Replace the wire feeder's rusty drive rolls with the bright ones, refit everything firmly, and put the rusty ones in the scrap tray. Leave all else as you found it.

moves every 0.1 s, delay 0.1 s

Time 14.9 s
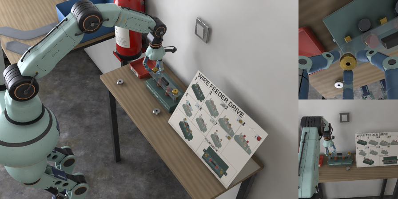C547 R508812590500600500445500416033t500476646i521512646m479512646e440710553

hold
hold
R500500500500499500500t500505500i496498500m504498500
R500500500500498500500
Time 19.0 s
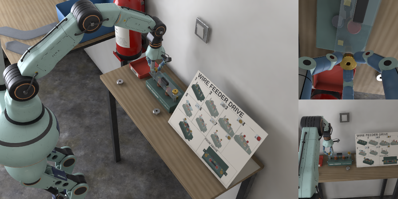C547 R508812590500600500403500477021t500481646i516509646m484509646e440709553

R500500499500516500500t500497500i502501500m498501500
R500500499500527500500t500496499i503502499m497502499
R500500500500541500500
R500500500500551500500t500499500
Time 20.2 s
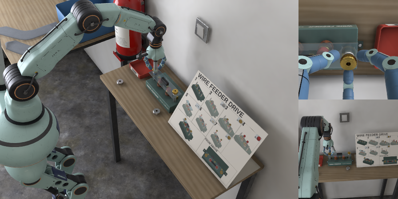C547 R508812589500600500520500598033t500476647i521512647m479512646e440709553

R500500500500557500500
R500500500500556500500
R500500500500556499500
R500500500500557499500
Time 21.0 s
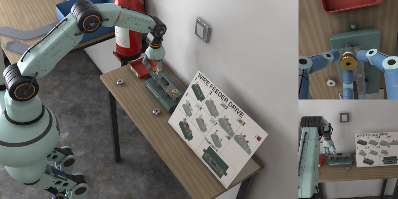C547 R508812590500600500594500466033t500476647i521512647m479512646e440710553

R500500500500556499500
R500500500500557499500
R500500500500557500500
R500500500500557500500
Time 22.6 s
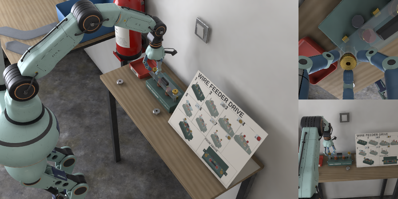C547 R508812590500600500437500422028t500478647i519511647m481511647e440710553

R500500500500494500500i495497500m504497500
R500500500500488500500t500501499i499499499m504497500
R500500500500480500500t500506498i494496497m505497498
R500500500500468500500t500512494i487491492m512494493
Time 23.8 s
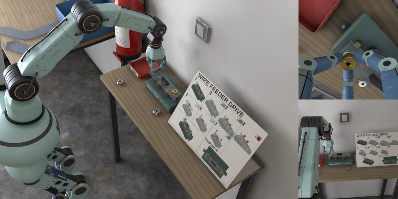C547 R508812590500600500585500447020t500482647i515510646m484509646e440709553

R500499500500443500500
R500499500500442500500
R500499500499442500500
R500500500499441500500
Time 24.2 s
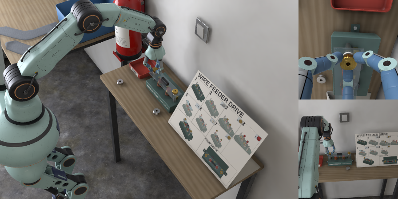C547 R508812590500600500595500530020t500482647i515510646m484509646e440709553

R500500500500441501500
R500499500500441501500
R500499500500441500500
R500499500500442500500
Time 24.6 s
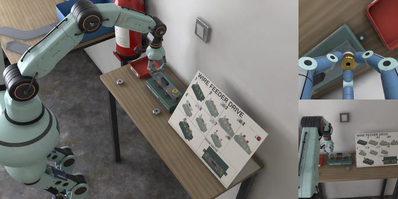C547 R508812590500600500537500593020t500482647i515509646m484509646e440709553

R500499500500442500500i481487488m520490488
R500500500499442500500
R500499500499443500500
R500499500500441500500
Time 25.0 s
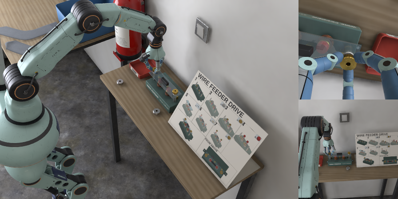C547 R508812590500600500453500588020t500482647i515509646m484509646e440710553

R500500500500441500500
R500499500500442500500
R500499500500443500500
R500499500500453500500
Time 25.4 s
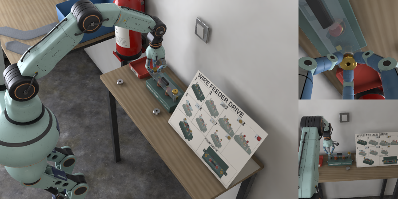C547 R508812590500600500402500520020t500482647i515509646m484509646e440709553

R500499500500465500500
R500500500500480500500
Rt500514493i484489490m516491491
Rt500512495i487490493m513493493
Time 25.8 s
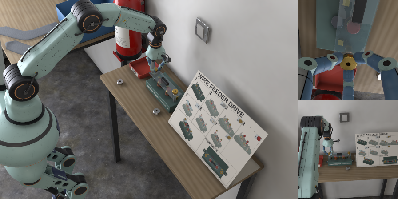C547 R508812590500600500403500477020t500482647i515509646m484509646e440709553

hold
Rt500509496i489493495m510494495
R500499500500502500500t500503498i496497498m504498498
R500500500500505500500t500499500i501501500m499500500
R500500500500515500500t500497500i502502500m497501500
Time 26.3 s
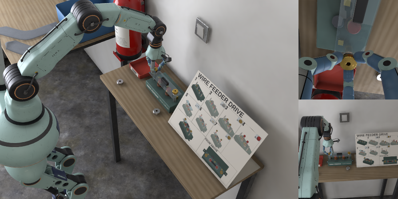C547 R508811590500600500402500480022t500481647i516509647m484510646e440709553

R500500500500528500500t500495500i504503500m496502500
R500500500500541500500t500495500i504503500m495502500
R500500500500552500500m497501500
R500500500500555500500t500499500i501500500
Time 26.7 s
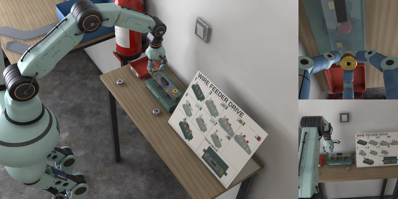C547 R508811590500600500404500527032t500476647i520512647m479512646e440709553

R500500500500557500500
R500500500500557500500
R500500500500558500500
R500500500500557499500
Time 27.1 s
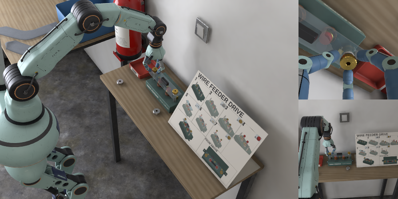C547 R508811590500600500458500591033t500475647i521512647m479512646e440710553

R500500500500557499500
R500500500501557500500
R500500500501557500500
R500500500500556500500
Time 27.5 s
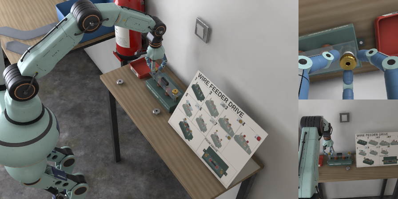C547 R508811590500600500541500591033t500475647i521512647m479512646e440709553

R500500500500556500500
R500500500500558500500
R500500500500557500500
R500500500500557499500
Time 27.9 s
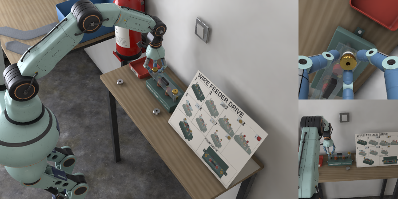C547 R508811590500600500596500529033t500475647i521512647m479512646e440710553

R500500500500556499500
R500500500501557500500
R500500500501556500500
R500500499500556500500
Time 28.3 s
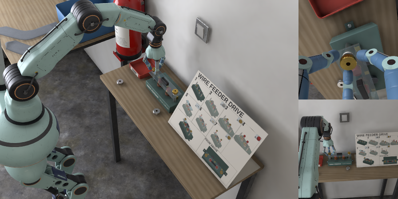C547 R508812590500600500585500447033t500475647i521512647m479512646e440710553

R500500500500556499500
R500500500500556499500
R500500500500556500500
R500500500500558500500
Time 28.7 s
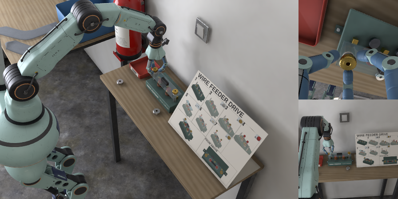C547 R508812590500600500517500401033t500475647i521512647m479512646e440710553

R500500500500556500500
R500500500500545499500
R500500500500533499500
R500500500500519500500
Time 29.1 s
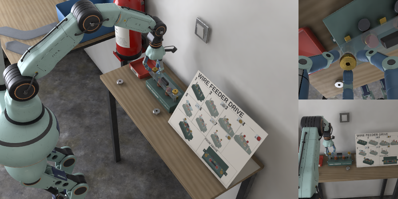C547 R508812589500600500445500416033t500475647i521512647m479512646e440709553

R500500500
hold
hold
R500499500500499500500t500506500i495497500m504498501
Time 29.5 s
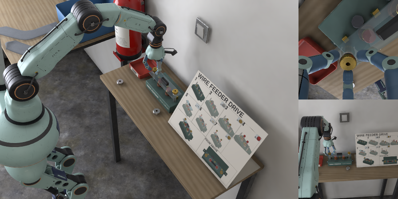C547 R508812589500600500436500423033t500475647i521512647m479512646e440710553

R500500500500498500500
R500500500500496500500t500506500i495497500m504498500
R500500500500494500500t500501499i495497499m506497499
R500500500500488500500t500502499i498499499m502499499
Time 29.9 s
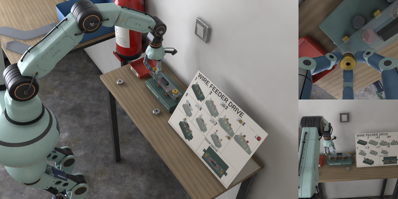C547 R508811590500600500441500419024t500480647i517510648m482510647e440709553

R500500500500481500500t500508497i491494496m509495496
R500500500500469500500t500514494i485490491m516492491
R500500500500457500500i485490491
R499500500500449500500t500513494i485489491m516492492
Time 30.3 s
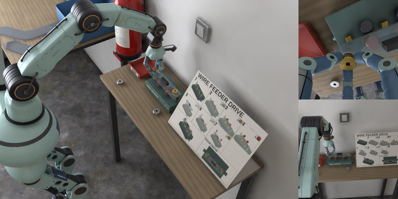C547 R508812590500600500482500402021t500482646i515510647m483509646e440709553

R499499500500444500500t500514493i484488490m518491491
R500499500500442501500t500516492i482487488m519490489
R500499500499442501500t500517492i481487488m520490489
R500499500500442500500
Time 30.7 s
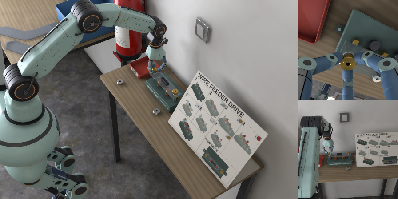C547 R508812590500600500562500422020t500482646i515509646m484508646e440710553

R500499500500441500500
R500499499500442500500
R500499499500442500500
R500499500500442500500
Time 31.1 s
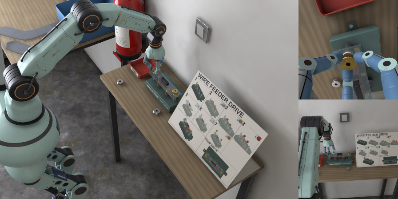C547 R508811590500600500600500498020t500482646i515510646m484509646e439709553

R500499500499442500500t500516492i481486487
R500499500499442500500
R500499500499441501500
R500499499500442501500
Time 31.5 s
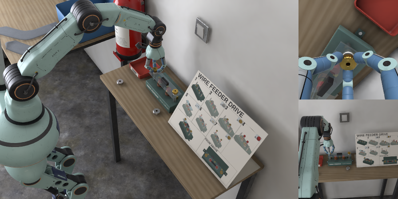C547 R508811590500600500565500576020t500482646i515509646m484509646e440709553

R500499499500443500500
R500499500500441500500i482485488m521491488
R500499500500441500500
R500499500500442500500
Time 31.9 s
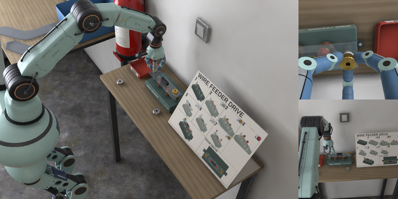C547 R508811590500600500483500599020t500482646i515509646m484509646e440709553

R500499500499443500500
R500499500499441500500
R500499500500442500500
R500499500500442500500
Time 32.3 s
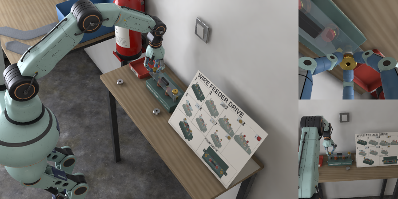C547 R508811590500600500409500542020t500482646i516509646m484509646e440709553

R500499500500443500500
R500499500500452500500
R500499500500464500500m519489489
R500499500500480500500
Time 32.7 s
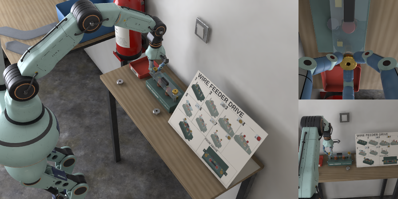C547 R508811590500600500401500483020t500482646i516509646m484509646e440709553

R500499500500493500500t500514494i484488490m517491491
Rt500512495i487490492m514493493
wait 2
R500500500
R500500500500501500500t500506498i493494497m507496497
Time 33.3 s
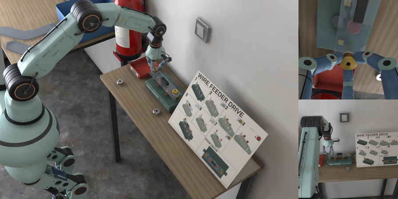C547 R508811590500600500403500477021t500482647i516509647m484509646e440709553

R500500500500503500500t500499500i499500500m500499500
R500499500500510500500t500498500i502501500m498501500
R500500500500521500500t500496500i503502500m497502500
R500500500500534500500t500495499i504503499m496502499
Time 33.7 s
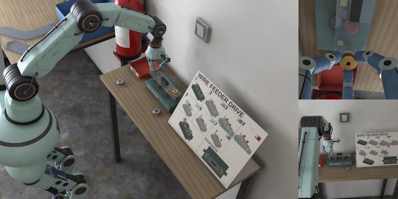C547 R508811590500600500400500494026t500479647i518510647m482510647e439709553

R500500500500547500500i504503500m496502500
R500500500500555500500t500498500i502501500m498501500
R500500500500556500500
R500500500500558500500
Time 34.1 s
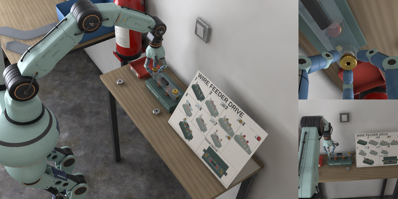C547 R508811590500600500424500565033t500475647i521512647m479512646e440709553

R500500500500556500500
R500500500500556500500
R500500500500556500500
R500500500500557499500
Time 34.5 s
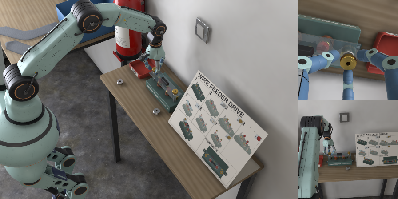C547 R508811590500600500498500600033t500475647i521512647m479512646e440709553

R500500500500558499500
R500500500501557500500
R500500500501557500500
R500500500500557500500
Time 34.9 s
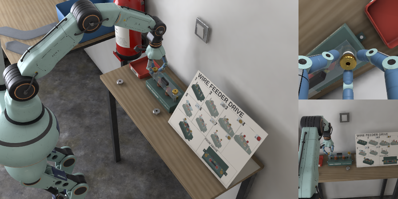C547 R508811590500600500575500567033t500475647i521512647m479512646e440709553

R500500500500557500500
R500500500500557500500
R500500500500556499500
R500500500500557499500
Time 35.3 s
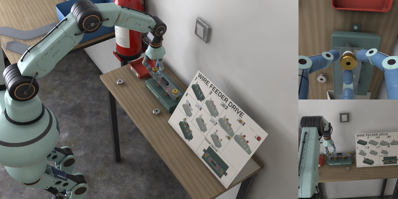C547 R508811590500600500597500477033t500475647i521512647m479512646e440709553

R500500500501556500500
R500500500501557500500
R500500500500557500500
R500500500500557499500
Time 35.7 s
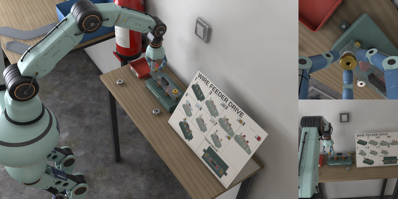C547 R508811590500600500556500417033t500475647i521512647m479512646e440709553

R500500500500557499500
R500499500500557500500
R500500500500556500500
R500500500500550500500
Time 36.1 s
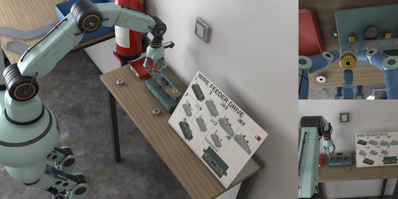C547 R508811590500600500474500404033t500475647i521512647m479512646e440709553

R500500500500541500500
R500500500500526499500
R500500500500512499500
hold
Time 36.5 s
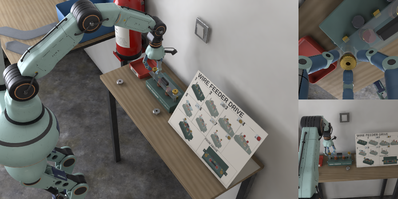C547 R508811590500600500436500423033t500475647i521512647m479512646e439709553

hold
R500500500500499500500t500505500i495497500m504498500
R500500500500498500500
R500500500500496500500t500506500i495497500m504498500
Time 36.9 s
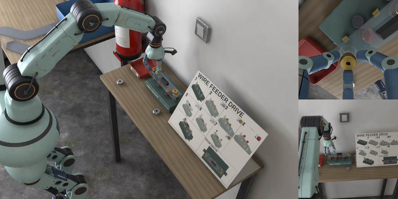C547 R508811590500600500437500422027t500479647i518510647m481511647e439709553

R500500500500493500500t500506500i495497500m504498500
R500500500500488501500t500501500i499500500m504498500
R500500500500481501500t500504498i495497497m504498498
R500501500500469500500t500510495i487492493m511494494
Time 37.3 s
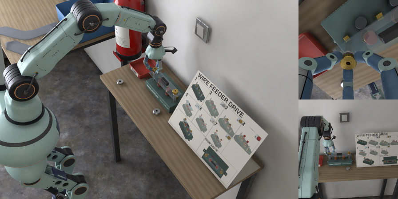C547 R508811590500600500453500412023t500481647i516510647m483509647e440709553

R500500500500457500500t500513494i484490491m515492492
R500500500500449500500t500513494i484490491m515492492
R500500500500444500500t500514493i483489490m517491491
R499499500500443500500t500516492i481487488m519490489
